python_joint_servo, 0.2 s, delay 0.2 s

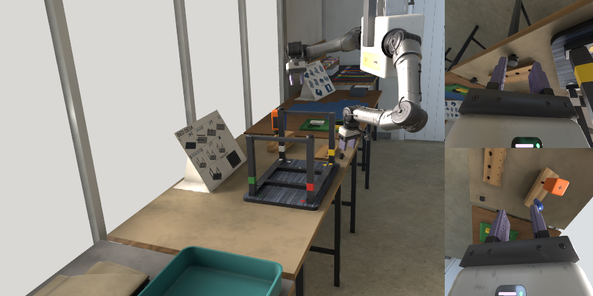R joints 71 42 -70 122 84 -89 -13, 429 -117 361, 0 24 -97, 100 0 0, 40. L joints 20 51 -72 129 33 -72 6, 256 161 86, 7 -23 -97, 93 37 -2, 43. Torso joints 469. Base. Camera 907 2006 754, -3 -95 -32, -100 6 -8
right.servo_j([1.242, 0.726, -1.228, 2.128, 1.474, -1.561, -0.219])
right.gripper.move(0.040)
left.servo_j([0.350, 0.887, -1.265, 2.258, 0.576, -1.249, 0.097])
left.gripper.move(0.043)
torso.move(0.469)
base.move(0.000, 0.000, 0.000)

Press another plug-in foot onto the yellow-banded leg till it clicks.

right.servo_j([1.241, 0.726, -1.228, 2.128, 1.474, -1.560, -0.219])
left.servo_j([0.394, 0.744, -1.312, 2.192, 0.555, -1.305, 0.017])
